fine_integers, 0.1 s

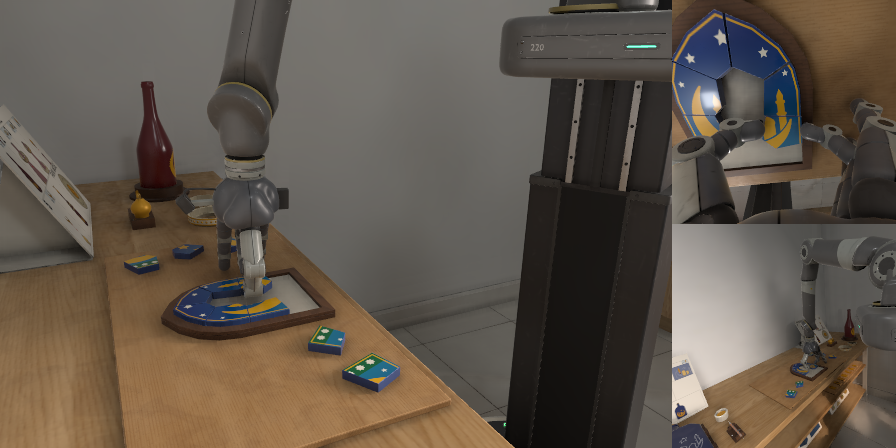R 411 -366 29, 1 -4 -100, -53 -85 3, 43, tips 0 -36 158, 30 95 177, 0 31 160, -30 101 174. Camera 904 282 387, -70 -64 -31, -68 74 -1
41138,-36616,2884,29839,-8511,372,4298,0,-3574,15792,3034,9485,17659,0,3054,15985,-3034,10091,17413

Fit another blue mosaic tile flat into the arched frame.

41148,-36631,2846,29858,-8514,354,4604,0,-3668,15985,3034,9446,17676,0,3248,15998,-3034,10052,17434
